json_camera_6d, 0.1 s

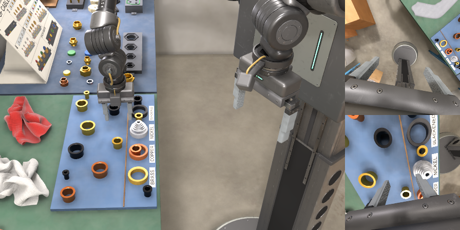R -176 3 1440, 0 76 65, 100 -4 4, 63. L 170 6 856, -2 76 65, -60 -53 60, 110. Camera 1020, 2 -76 -65
{"right": {"position": [-0.176, 0.003, 1.440], "rotation": [-0.057, -0.654, 0.755, 0.998, -0.039, 0.042], "gripper": 0.063}, "left": {"position": [0.170, 0.006, 0.856], "rotation": [-0.799, 0.377, -0.468, -0.600, -0.527, 0.602], "gripper": 0.110}}

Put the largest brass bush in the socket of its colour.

{"right": {"position": [-0.223, 0.007, 1.445], "rotation": [-0.057, -0.649, 0.758, 0.998, -0.032, 0.048], "gripper": 0.063}, "left": {"position": [0.170, 0.006, 0.855], "rotation": [-0.798, 0.378, -0.469, -0.602, -0.526, 0.601], "gripper": 0.110}}
